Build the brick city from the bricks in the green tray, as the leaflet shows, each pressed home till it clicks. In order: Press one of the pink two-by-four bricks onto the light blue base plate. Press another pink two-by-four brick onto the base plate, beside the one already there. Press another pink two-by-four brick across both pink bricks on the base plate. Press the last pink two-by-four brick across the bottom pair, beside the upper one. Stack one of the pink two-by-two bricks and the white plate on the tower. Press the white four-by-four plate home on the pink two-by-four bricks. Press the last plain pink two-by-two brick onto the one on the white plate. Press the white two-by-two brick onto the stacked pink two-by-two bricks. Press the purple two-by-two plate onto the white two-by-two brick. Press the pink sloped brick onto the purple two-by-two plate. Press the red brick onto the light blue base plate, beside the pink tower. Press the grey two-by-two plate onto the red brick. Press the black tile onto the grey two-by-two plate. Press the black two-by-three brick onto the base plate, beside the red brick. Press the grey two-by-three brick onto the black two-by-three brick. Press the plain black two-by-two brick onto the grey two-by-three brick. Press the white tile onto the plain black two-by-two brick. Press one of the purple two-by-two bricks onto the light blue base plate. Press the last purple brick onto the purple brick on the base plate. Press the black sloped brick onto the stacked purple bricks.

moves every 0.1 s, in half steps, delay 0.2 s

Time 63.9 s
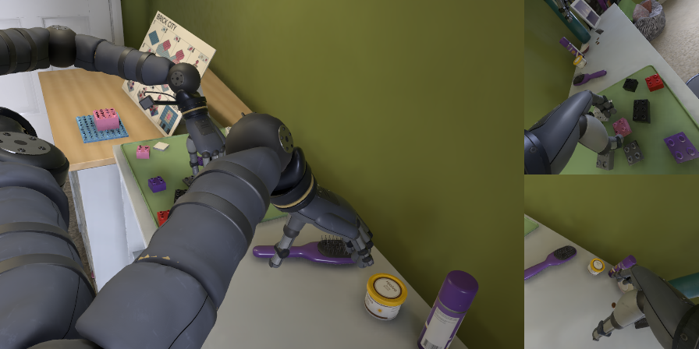C534 R529613365500600500596500526096t515488623i521606624m504606625r487607622l472604602e476570283 L480651463500600500439500579042t515482624i523425626m507425625r490460566l478461560e393596509

L500520500
L500514500
hold
hold
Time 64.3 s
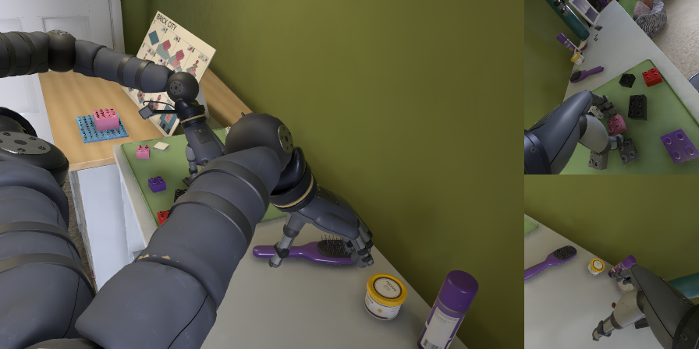C534 R529613365500600500596500526096t515488623i521606624m504606625r487607622l472604602e476570283 L480656464500600500438500579042t515482624i523425626m507425625r490460566l478461560e393599508

Lt500496500i500506499m500504500
L500500500t500495500i500507499m500505500
Lt500495500m500505500
Lt500496500i500504500m500505500
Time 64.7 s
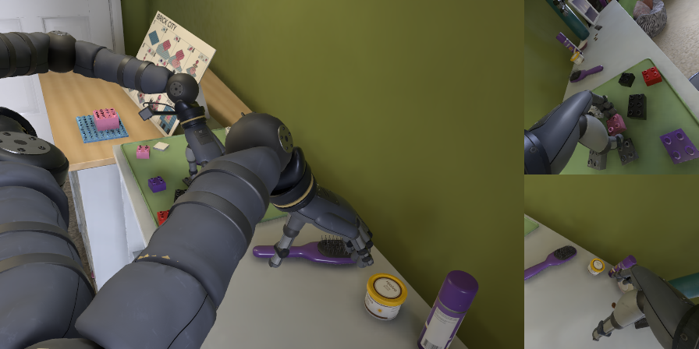C534 R529613365500600500596500526096t515488623i521606624m504606625r487607622l472604602e476570283 L480656464500600500438500579038t515480624i523428625m507427625r490460566l478461560e393599508

Lt500497500i500504500m500505500
Lt500501500i500499500m500505500
Lt500494499i500502499m500503499
Lt502477493i499510497m499509496r500500497l501500498
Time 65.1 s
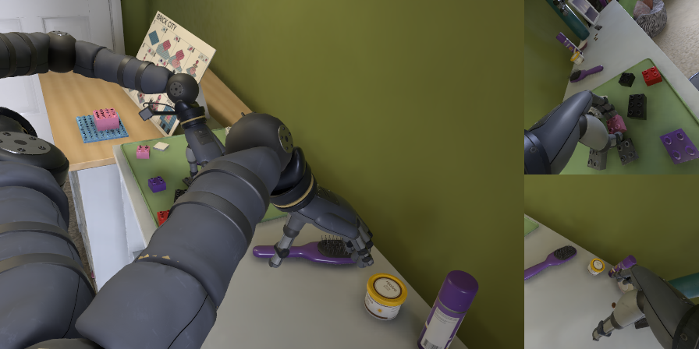C534 R529613365500600500596500526096t515488623i521606624m504606625r487607622l472604602e476570283 L480656464501600500438500579029t515477624i523433625m507432626r490460566l478461560e393599508

Lt504462486i498518495m499515493
Lt504460483i498519494m499518492r500500497l501500497
Li497521493m499520491r500500497l501500497
Lr500500497
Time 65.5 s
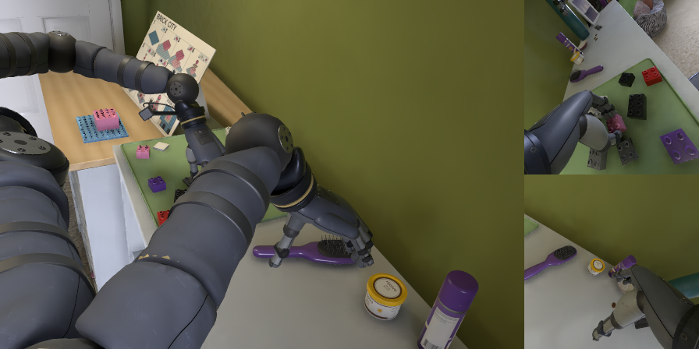C534 R529613365500600500596500526096t515488623i521606624m504606625r487607622l472604602e476570283 L480656464501600500438500579026t515474624i524433625m506433625r490460564l479461558e393599508

Lr500500497l500500498
Lr500500497l500500498
hold
L500496500r500499497l500499498
L504480499500502500500
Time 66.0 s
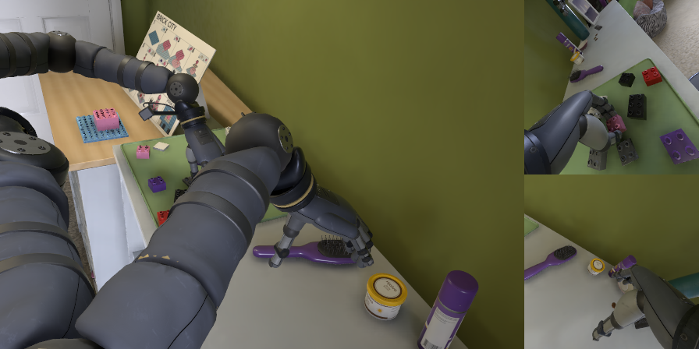C534 R529613365500600500596500526096t515488623i521606624m504606625r487607622l472604602e476570283 L480656464501600500438500579025t515474624i522433625m505433625r490460560l479461555e393599508

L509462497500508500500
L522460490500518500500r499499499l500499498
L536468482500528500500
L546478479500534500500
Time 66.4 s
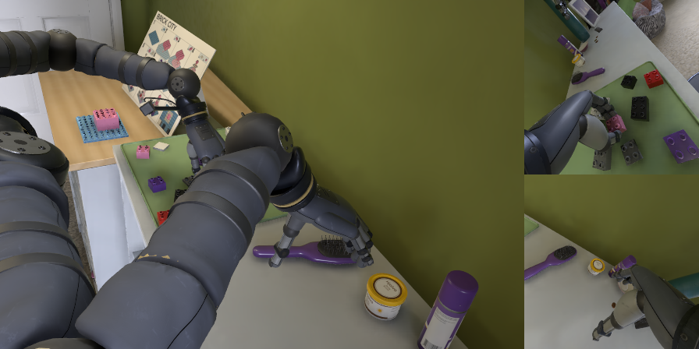C534 R529613365500600500596500526096t515488623i521606624m504606625r487607622l472604602e476570283 L482651463501600500442500581025t515474624i522433625m505433625r491459557l479460553e396597507

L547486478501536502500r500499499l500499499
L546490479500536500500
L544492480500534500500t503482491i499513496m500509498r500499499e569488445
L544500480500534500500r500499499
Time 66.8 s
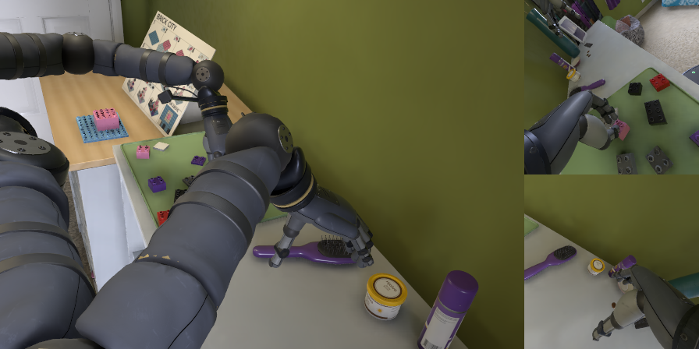C534 R529613365500600500596500526096t515488623i521606624m504606625r487607622l472604602e476570283 L490647459500600500461500592000t516452617i521445622m505447619r490458557l478459551e407597500

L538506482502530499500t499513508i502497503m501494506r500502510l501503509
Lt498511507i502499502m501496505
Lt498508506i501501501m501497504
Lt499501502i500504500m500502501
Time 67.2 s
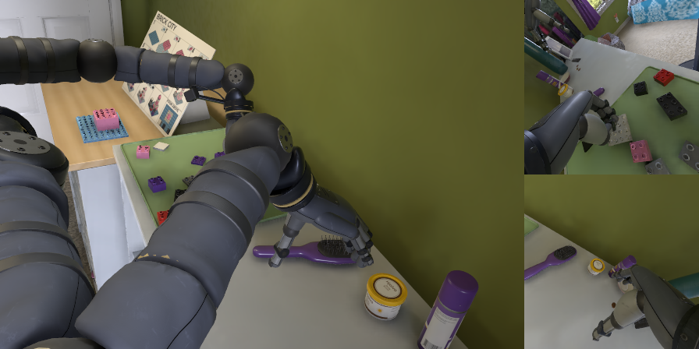C534 R529613365500600500596500526096t515488623i521606624m504606625r487607622l472604602e476570283 L499647455500600500485500599000t517451619i522444624m506449621r490458557l478459552e421595487

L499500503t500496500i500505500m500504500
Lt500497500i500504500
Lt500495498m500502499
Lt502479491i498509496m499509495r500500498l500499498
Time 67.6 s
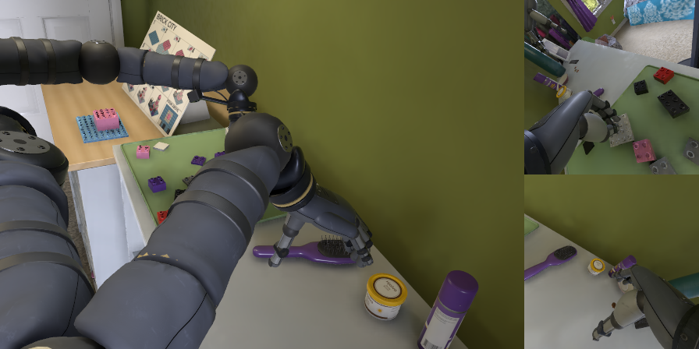C534 R529612365500600500596500526096t515488623i521606624m504606625r487607622l472604602e476570283 L500647455501600500486500599000t515458624i524447625m506448625r490460566l479461560e422595486

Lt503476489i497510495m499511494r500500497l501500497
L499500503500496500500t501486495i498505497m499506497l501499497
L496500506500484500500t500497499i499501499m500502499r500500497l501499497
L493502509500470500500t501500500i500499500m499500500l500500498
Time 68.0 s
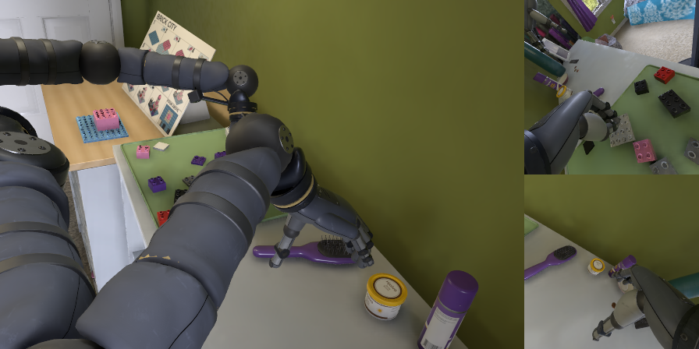C534 R529613365500600500596500526096t515488623i521606624m504606625r487607622l472604602e476570283 L500647455500600500486500599000t515454623i523448625m507449624r490460564l479461557e422595487

L492502514500464500500t500507501i501494501m500493501r500500499l501500500
L492502514498464501500t500519501i502485501m500483501r500500502l501501502
L491502512497464499500t500526501i501485501m500477501r500501503l500501503
L493502511499464498500t500521500i500483500m500482500r500500502e463494533
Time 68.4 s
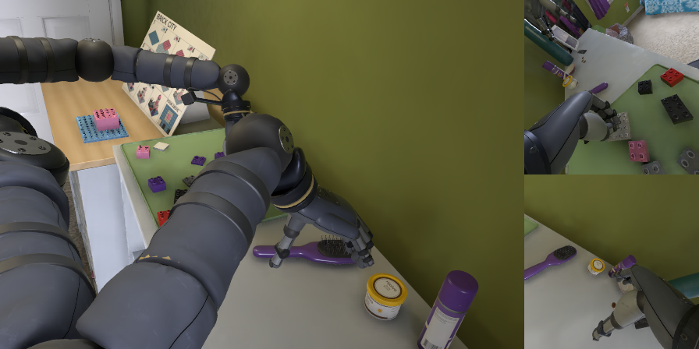C534 R529613365500600500596500526096t515488623i521606624m504606625r487607622l472604602e476570283 L499647457500600501465499594000t516458624i524444625m506446625r490460562l479460556e415596494

L494500513500464500500r500500502l500500502e468488529
L492500514500464500500e469490526
L491502512500464500500r500500502l500500501e470492524
L493502511500464500500e473488520
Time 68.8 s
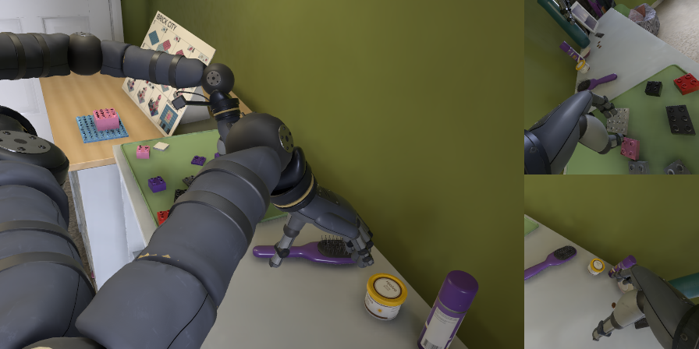C534 R529613365500600500596500526096t515488623i521606624m504606625r487607622l472604602e476570283 L497647459500600500444500583040t515481624i524426626m506425626r490460564l479461558e410595499

L493502511500464500500e477480519
L494502513500464500500
L492502514500462500500t500499500
L491500512498462501500
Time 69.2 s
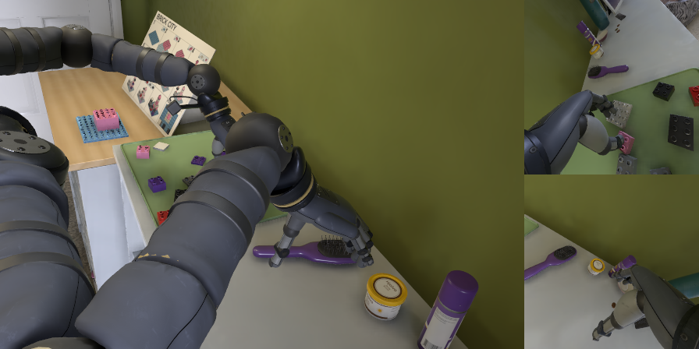C534 R529613365500600500596500526096t515488623i521606624m504606625r487607622l472604602e476570283 L496648462500600500423500564043t515482624i524424626m506424625r490460566l479461559e404592503

L491500512500464500500
L493502511500464500500
L493504511500464500500
L494502513500464500500
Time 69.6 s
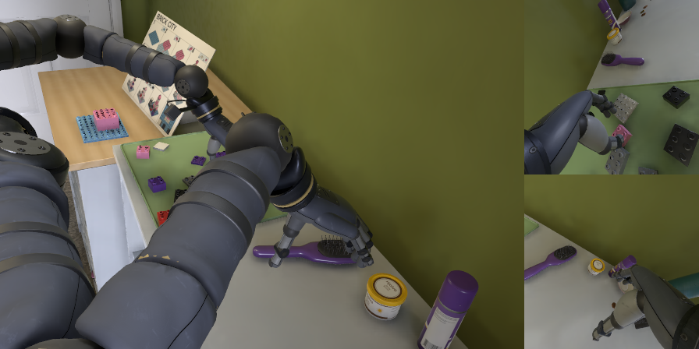C534 R529613365500600500596500526096t515488623i521606624m504606625r487607622l472604602e476570283 L494648465500600500407500538042t515482624i524424626m506424625r490460566l479461559e400588507

L492502514500464500500
L493502511500466500500e498492501
Re500498500 L496500506500480500500
L498500501
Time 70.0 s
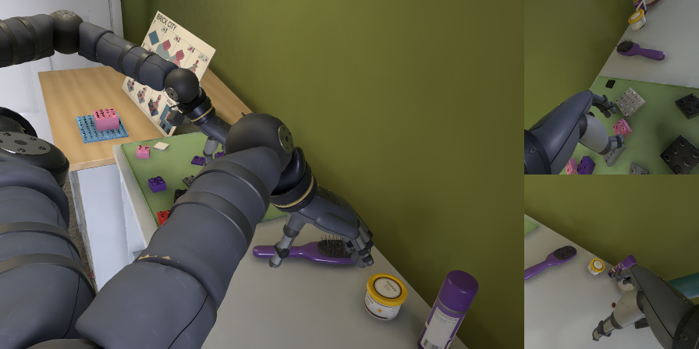C534 R529613365500600500596500526096t515488623i521606624m504606625r487607622l472604602e476570283 L493649467500600500401500515042t515481624i524424626m506424625r490460566l479461559e398587507

hold
hold
L502510499
L502522499500498500500
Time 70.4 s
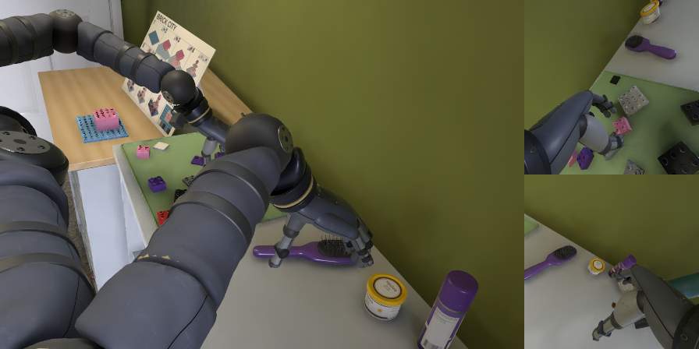C534 R529613365500600500596500526096t515488623i521606624m504606625r487607622l472604602e476570283 L492649468500600500400500506042t515481624i524424626m506424625r490460566l479461559e398587508

L502528499
L502528499
L500522500
L500512500
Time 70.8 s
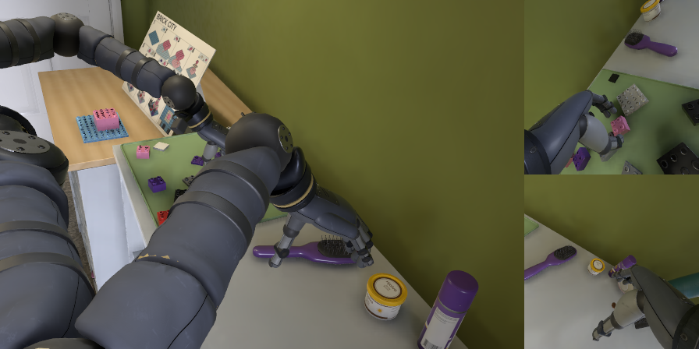C534 R529613365500600500596500526096t515488623i521606624m504606625r487607622l472604602e476570283 L493654468500600500400500505042t515481624i524424626m506424625r490460566l479461559e399590507

L500504500
L500502500
Lt500496500i500505500m500504500
Li500506500m500505500
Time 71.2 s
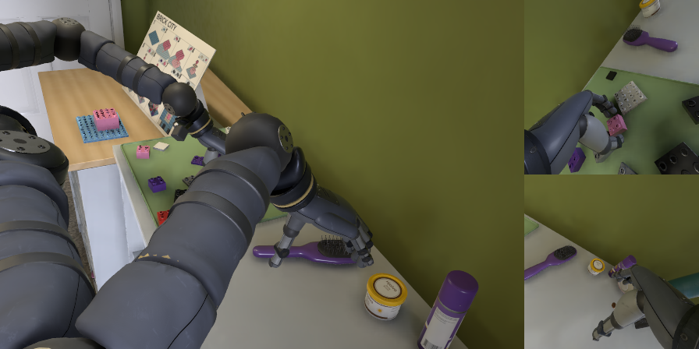C534 R529613365500600500596500526096t515488623i521606624m504606625r487607622l472604602e476570283 L493656468500600500400500505042t515481624i524424626m506424625r490460566l479461559e399591507

Lt499496500i500506500m500505500
Lt499496500i499506500m500505500
Lt500496500i500506500m500505500
Lt500496500i500506500m500505500
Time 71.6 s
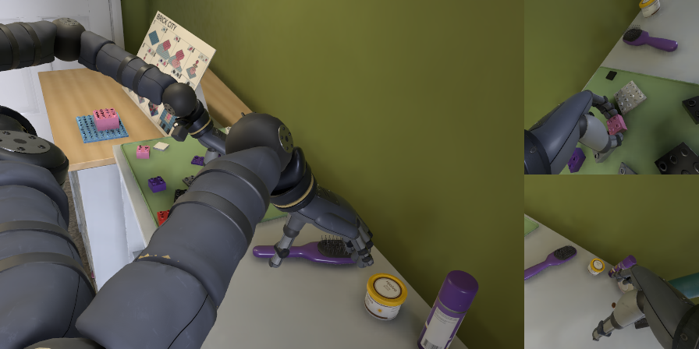C534 R529613365500600500596500526096t515488623i521606624m504606625r487607622l472604602e476570283 L493656468500600500400500505034t515478624i524430626m506429625r490460566l479461559e399591507

Lt500501500i500501500m500503500
Lt501485496i499508497m500507497r500499498l500499499
Lt503469489i497515495m500513494r500500497l500500498
Lt505457481i497521492m499518491l501500497
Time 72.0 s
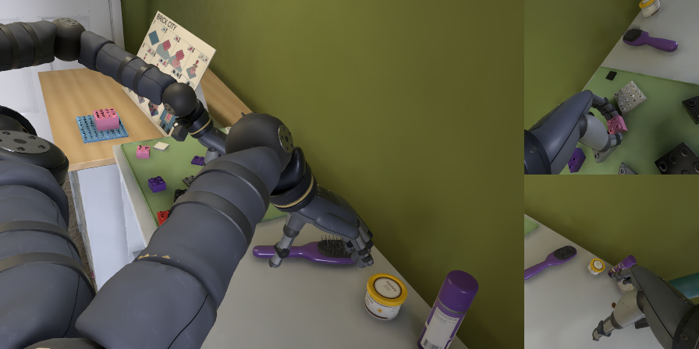C534 R529613365500600500596500526096t515488623i521606624m504606625r487607622l472604602e476570283 L493656468500600500400500505029t515477625i524434626m506433626r490460566l479461559e399591507

Lt505459482r500500497l501499497
Li497522492m499519491r500500497l501499497
Lr500500497
Lr500500497l500500498
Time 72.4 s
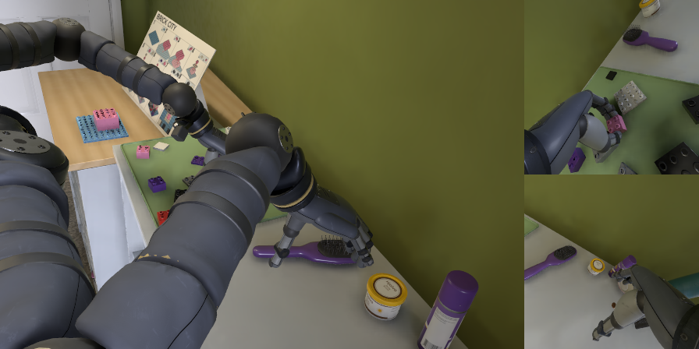C534 R529613365500600500596500526096t515488623i521606624m504606625r487607622l472604602e476570283 L493656468500600500400500505025t515474624i524434625m505434625r490460563l479460556e399591507

hold
L500496500r500499497l500500498
L500482500e501482502
L500464500
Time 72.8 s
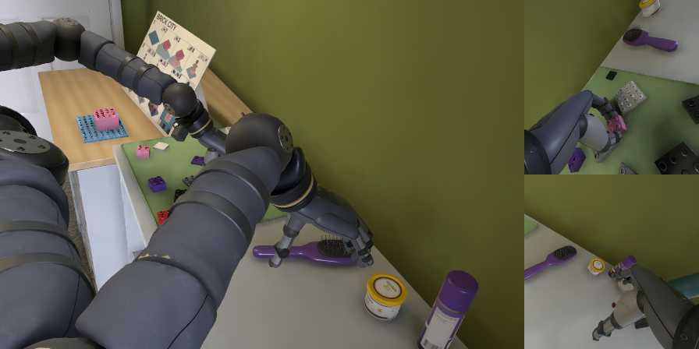C534 R529613365500600500596500526096t515488623i521606624m504606625r487607622l472604602e476570283 L493656468500600500400500505025t515474624i523434625m506434625r491460559l479460553e399591507

L502444495r499499498l500499499
L510438486
L529458464500498500500
L547490442500496500500r500498499l500499499e557492464
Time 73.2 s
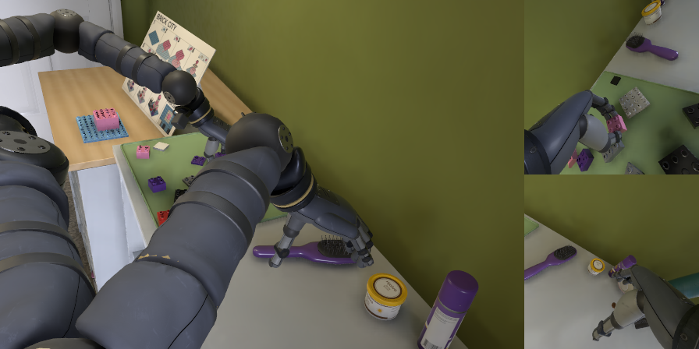C534 R529613365500600500596500526096t515488623i521606624m504606625r487607622l472604602e476570283 L494646467500600500400500505025t515474624i523434625m506434625r490459557l479459552e400585507

L549514442500494500500
L538526454
L520532473500498500500
L505532492
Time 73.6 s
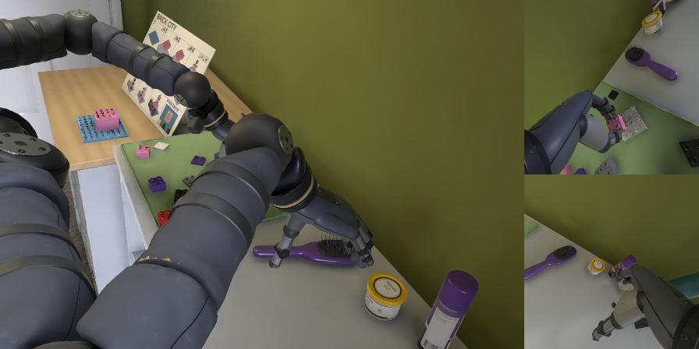C534 R530613365500600500596500526096t515488623i521606624m504606625r487607622l472604602e476570283 L503647455500600500400500502025t515474624i523434625m506434625r490457556l478458551e411586499

L500520500
hold
hold
L502506499
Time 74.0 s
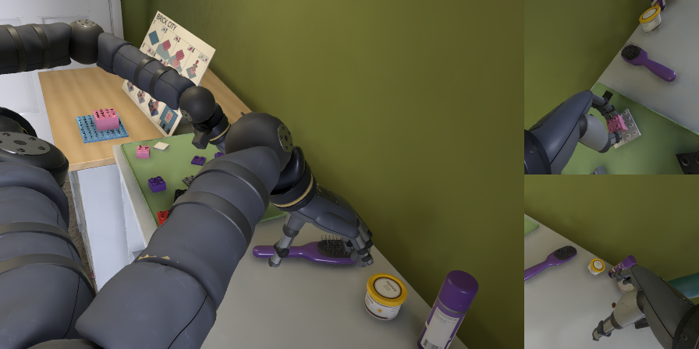C534 R529612365500600500596500526096t515488623i521606624m504606625r487607622l472604602e476570283 L504651454500600500400500502025t515474624i523434625m506434625r490457556l478458551e412588498

L502512499502500499500
L500514500
L499508498
L499504498499496498500
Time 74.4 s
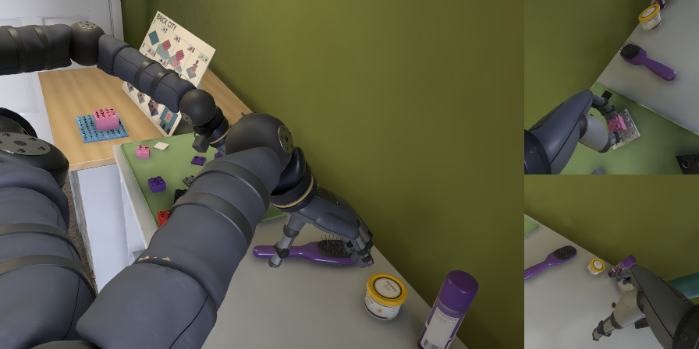C534 R529613365500600500596500526096t515488623i521606624m504606625r487607622l472604602e476570283 L504653454500600501400500502025t515474624i523434625m506434625r490457556l478458551e413590497

L502502499
hold
L501502504500504500500
L500502504500506500500
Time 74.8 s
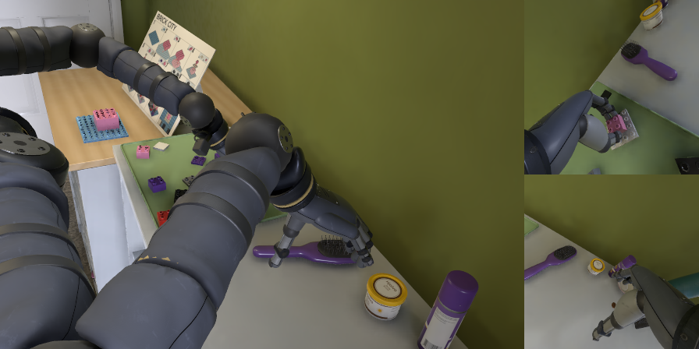C534 R529613365500600500596500526096t515488623i521606624m504606625r487607622l472604602e476570283 L505654454501600501400501500025t515474624i523434625m506434625r490457556l478458551e413590497

L497502503500506500500
L496502501501502502500
L497502499500496500500
L499502498500494500500
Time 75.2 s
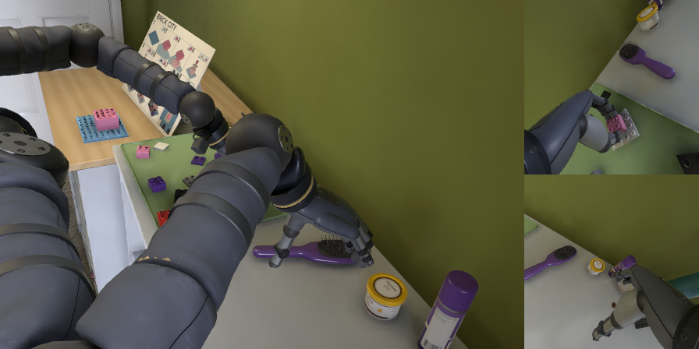C534 R529613365500600500596500526096t515488623i521606624m504606625r487607622l472604602e476570283 L504654454501600501400501504025t515474624i523434625m506434625r490457556l478458551e412590497

L501502497
L502504499
L500506500500502500500
L501510502
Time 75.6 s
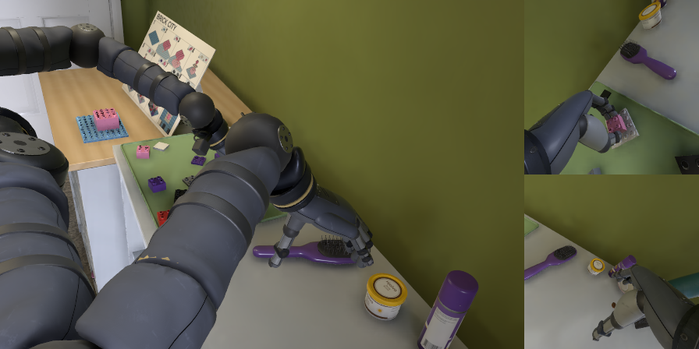C534 R529613365500600500596500526096t515488623i521606624m504606625r487607622l472604602e476570283 L504654454501600501400501501025t514474624i523434625m506434625r490457556l478458551e413590497

L501516502
L500518500
L501522502
hold
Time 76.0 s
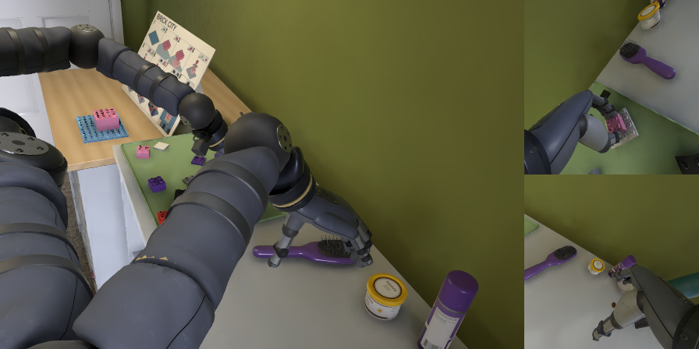C534 R529612365500600501596500526096t515488623i521606624m504606625r487607622l472604602e476570283 L504655454501600501400501502025t514474624i523434625m506434625r490457556l478458551e413591497

hold
L500512500
L500508500e500496500
hold
L500508500
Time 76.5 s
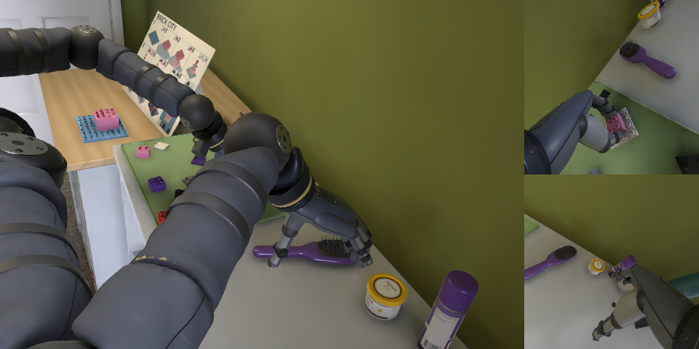C534 R529612365500600500596500526096t515488623i521606624m504606625r487607622l472604602e476570283 L504655454501600501400501502025t514474624i523435625m506434625r490457556l478458551e413591497

hold
hold
L499486503
L492464507500496500500
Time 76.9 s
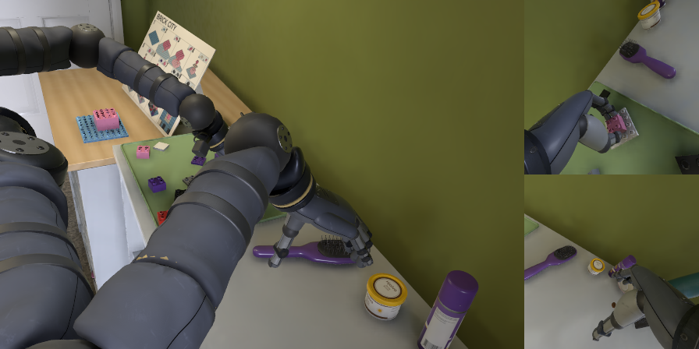C534 R529612365500600500596500526096t515488623i521606624m504606625r487607622l472604602e476570283 L504655454501600501400501502025t514474624i523435625m506434625r490457556l478458551e413591497

L475446526500484500500
L453444545500474500500e459464534
L439454561500468500500e445466542
L434470565500464500500e444476538
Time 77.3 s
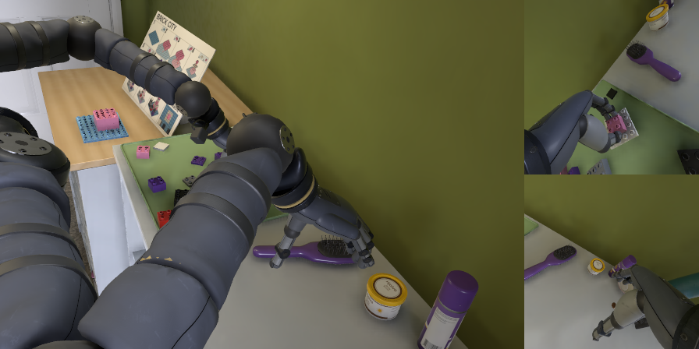C534 R530613365500600500596500526096t515488623i521606624m504606625r487607622l472604602e476570283 L501647458500600501400500494025t514474624i523435625m506434625r490457556l478458551e410587499

L434484565500464500500e440486535
L436486564500464500500
L432490565499462503500
L432492565499462503500
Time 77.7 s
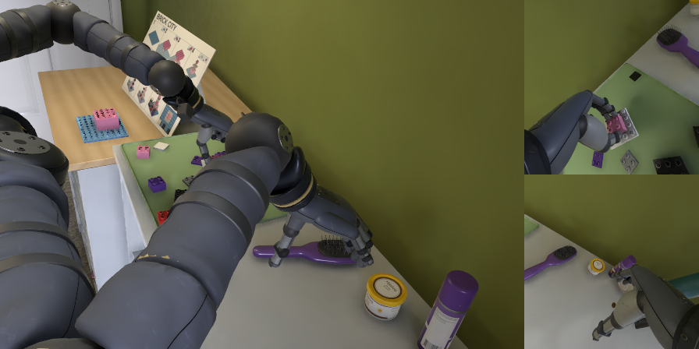C534 R529613365500600500596500526096t515488623i521606624m504606625r487607622l472604602e476570283 L487641471501600501405502468025t514474624i523435625m506434625r490457556l478458551e398582508

L434494565501464502500e444492521
L434494565501464502500e441492519
L434494565501464502500e440494518
L434496565500462500500e443496512
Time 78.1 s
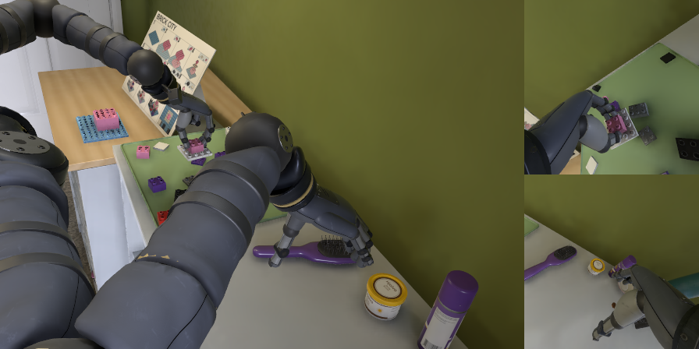C534 R529612365500600500596500526096t515488623i521606624m504606625r487607622l472604602e476570283 L472639486501600501418501443025t514474624i523435625m506434625r490457556l478458551e385581514

L432498565500462500500e442496511
L432498565501464502500e443498508
L434498565501464502500m499518492e445500507
Re500498500 L434500565501464502500e446500505
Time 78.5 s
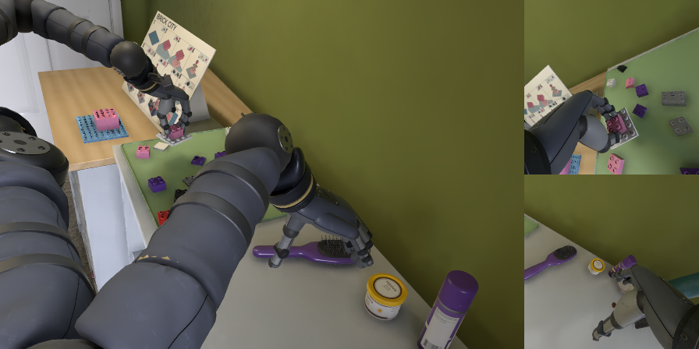C534 R529613365500600500596500526096t515488623i521606624m504606625r487607622l472604602e476570283 L458638500501600501437501422025t514474624i523435625m506434625r490457556l478458551e372580517

L434502565500464500500e445498501
Re500506500 L434504565500462500500e447502500
L434502565499462503500e452504498
L434502565501464502500e450500497
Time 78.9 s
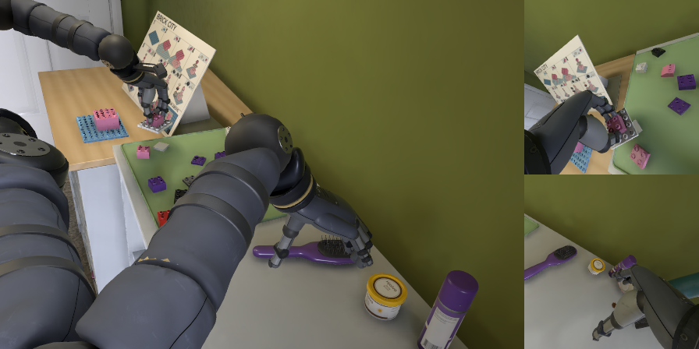C534 R529613365500600501596500526096t515488623i521606624m504606625r487607622l472604602e476571283 L444639514500600501460501408025t514474624i523434625m505434625r490457556l478458551e359580518

L434508565500464500500e456504495
L434506565500462500500e459500494
L434506565500462500500
L434508565500464500500
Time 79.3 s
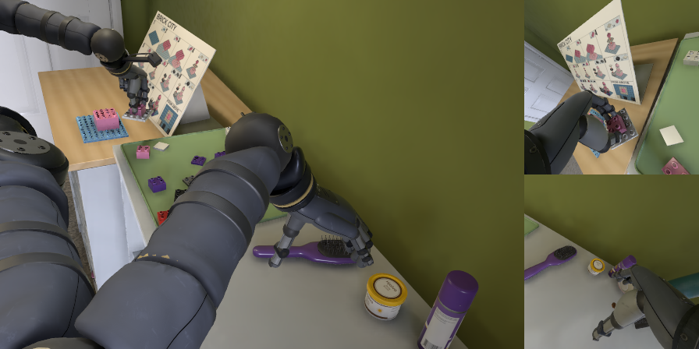C534 R529612365500600500596500526096t515488623i521606624m504606625r487607622l472604602e476570283 L430639528500600500487500401025t514474624i523434625m505434625r490457556l478458551e348580517

L434510565501464502500
L434512565501464502500
L435514566500462500500
L434520565500464500500
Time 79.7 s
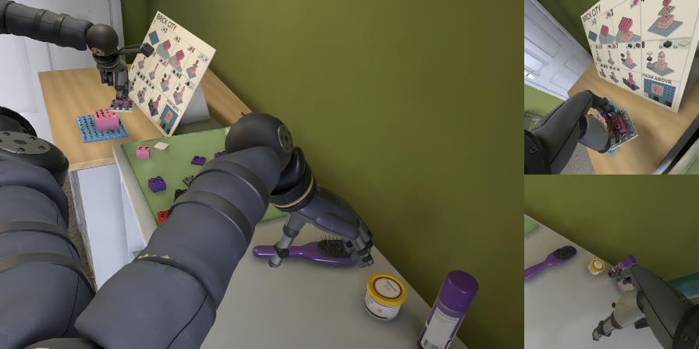C534 R529613365500600500596500526096t515488623i521606624m504606625r487607622l472604602e476570283 L414641544500600500518500402025t514474624i523434625m505434625r490457556l478458551e338582515

L438532559500466500500e486504497
L446540552500470500500
L466544534503480501500
L485542516
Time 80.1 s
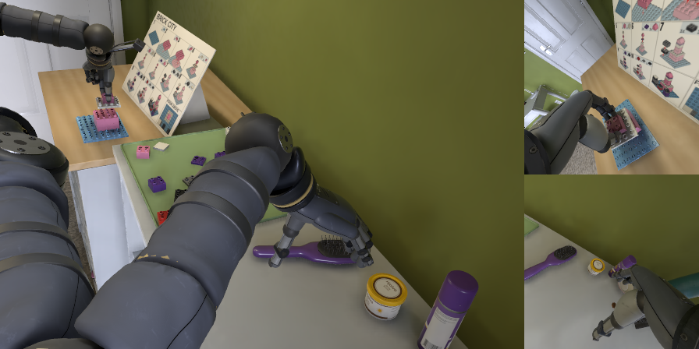C534 R529613365500600500596500526096t515488623i521606624m504606625r487607622l472604602e476570283 L402647556500600499541500409025t514474624i523434625m505434625r490457556l478458551e335583514

L495526504500498500500
hold
hold
hold
